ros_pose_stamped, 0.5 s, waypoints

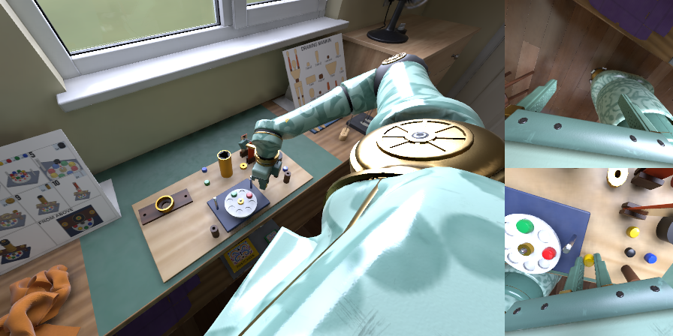R 342 -403 779, 1 0 -100, 23 -97 0, 19. L 243 297 673, 0 0 -100, 0 -100 0, 110. Base. Head -52 49. Camera 131 -62 1325, 40 -52 -76, -79 -61 0
right_pose: {position: {x: 0.3422, y: -0.4032, z: 0.7795}, orientation: {x: 0.993, y: 0.118, z: 0.003, w: 0.002}}
right_gripper: {position: 0.0188}
left_pose: {position: {x: 0.2434, y: 0.2969, z: 0.6728}, orientation: {x: -1.000, y: 0.000, z: 0.000, w: 0.000}}
left_gripper: {position: 0.1100}
base: {forward: 0.0000, left: 0.0000, turn_left: 0.000}
head: {pan: -0.916, tilt: 0.862}

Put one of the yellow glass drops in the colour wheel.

right_pose: {position: {x: 0.3432, y: -0.2974, z: 0.8167}, orientation: {x: 0.991, y: -0.130, z: 0.001, w: -0.002}}
right_gripper: {position: 0.0119}
left_pose: {position: {x: 0.2433, y: 0.2973, z: 0.6728}, orientation: {x: -1.000, y: 0.000, z: 0.000, w: 0.000}}
base: {forward: 0.0001, left: 0.0002, turn_left: 0.000}
